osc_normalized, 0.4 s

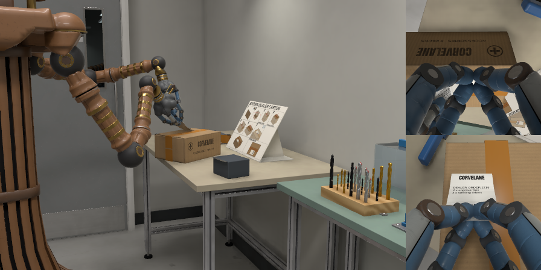R 718 -45 182, 69 15 -71, -34 -80 -50, 3, tips 0 -11 178, 11 0 179, 0 11 179, -12 0 178. L 770 88 215, 7 -34 -94, 55 80 -24, 6, tips 0 13 178, 12 0 177, 0 -12 177, -12 1 177. Base. Camera -519 -1880 467, 60 78 -16, 79 -61 0

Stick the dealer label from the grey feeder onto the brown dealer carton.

[-0.058, -0.013, -0.122, 0.000, 0.004, 0.001, 1.00, 0.000, 0.000, 0.000, 0.000, 0.000, 0.000, 0.000, 0.000, 0.000, 0.000, 0.000, 0.000, 0.051, -0.488, -0.190, -0.121, -0.028, -0.005, 0.98, 0.000, 0.000, 0.000, 0.000, 0.000, 0.000, 0.000, 0.000, 0.000, 0.000, 0.000, 0.000, 0.000, 0.000, 0.000]
